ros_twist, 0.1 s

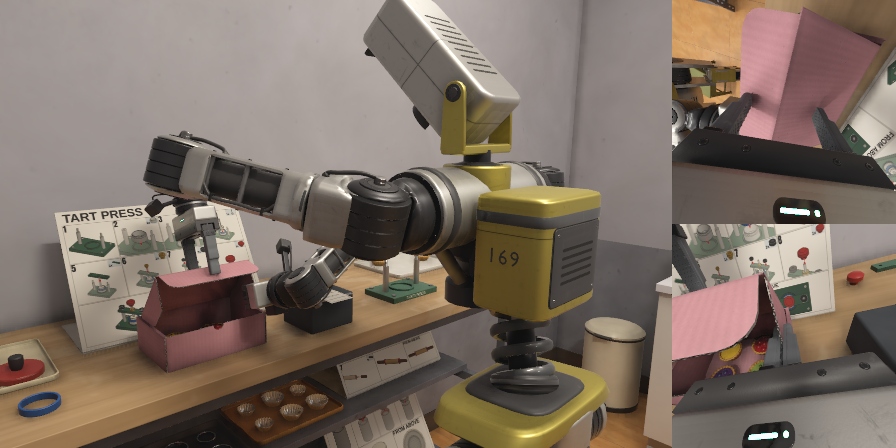R 478 147 97, 95 -3 -30, -3 -100 0, 1. L 488 244 163, -33 1 -94, 94 -3 -33, 85. Base. Camera -424 704 434, 74 -65 -18, -66 -75 0

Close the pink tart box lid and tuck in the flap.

right_twist: {linear: {x: 0.000, y: 0.000, z: 0.000}, angular: {x: 0.00, y: 0.00, z: 0.00}}
right_gripper: {position: 0.000}
left_twist: {linear: {x: 0.036, y: -0.010, z: -0.069}, angular: {x: 0.00, y: 0.00, z: 0.00}}
left_gripper: {position: 0.085}
cmd_vel: {linear: {x: 0.000, y: 0.000}, angular: {z: 0.00}}
